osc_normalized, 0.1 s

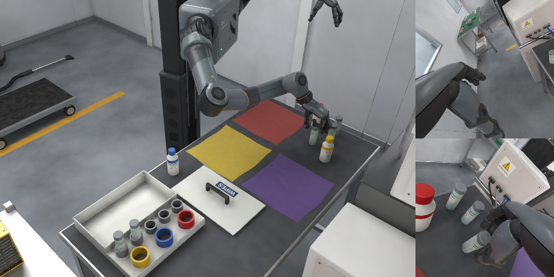R 577 -145 84, 0 -1 -100, 100 0 0, 47, tips 17 15 123, 26 79 125, 6 79 125, -13 40 67. L 478 267 360, -1 -1 -100, -100 0 1, 96, tips 17 13 122, 29 -106 123, 6 -107 125, -18 -107 121. Base. Camera 700 -1469 1039, -32 71 -63, 91 41 0

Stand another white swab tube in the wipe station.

[0.000, 0.000, -0.002, 0.000, 0.000, 0.000, 0.01, 0.000, 0.000, 0.000, 0.000, 0.000, 0.000, 0.000, 0.000, 0.000, 0.000, 0.000, 0.000, 0.000, 0.000, 0.000, 0.000, 0.000, 0.000, -1.00, 0.000, 0.000, 0.000, 0.000, 0.000, 0.000, 0.000, 0.000, 0.000, 0.000, 0.000, 0.000, 0.000, 0.000, 0.000]
